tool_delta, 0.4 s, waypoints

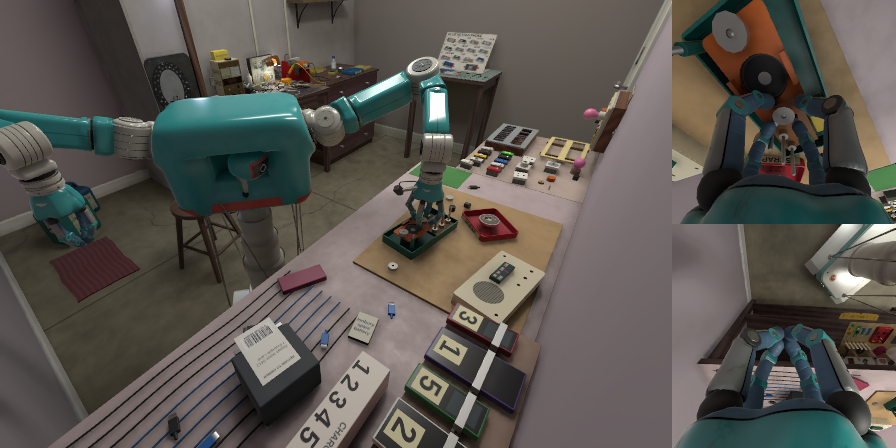R -561 421 520, 1 100 0, 99 -1 16, 5, tips 0 -9 124, 9 0 124, 0 9 123, -9 0 123. L 237 532 723, -1 100 -1, -84 0 54, 33, tips 0 23 123, 23 0 123, 0 -23 123, -23 0 124. Base. Camera 598, -1 60 80, 100 2 0

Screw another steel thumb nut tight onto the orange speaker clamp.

R500500500500500500499t500500500i500500500m500500499r500500500 L500500500500500500474t500492500i492500500m500508500r509500500 B500500500
